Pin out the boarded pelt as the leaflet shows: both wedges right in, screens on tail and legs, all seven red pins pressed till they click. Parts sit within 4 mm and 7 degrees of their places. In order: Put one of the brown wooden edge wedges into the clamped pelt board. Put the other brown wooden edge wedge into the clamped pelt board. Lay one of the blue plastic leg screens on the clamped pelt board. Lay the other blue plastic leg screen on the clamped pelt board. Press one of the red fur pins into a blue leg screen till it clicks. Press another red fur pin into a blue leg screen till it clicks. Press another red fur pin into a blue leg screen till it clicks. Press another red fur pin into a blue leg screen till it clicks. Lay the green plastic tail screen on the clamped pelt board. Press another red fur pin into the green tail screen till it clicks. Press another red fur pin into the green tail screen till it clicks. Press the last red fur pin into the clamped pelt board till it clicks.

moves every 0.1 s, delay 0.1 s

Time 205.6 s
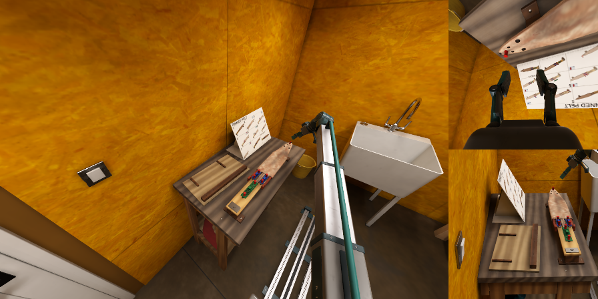C538 R629644469478583551408500460051e632600418

done
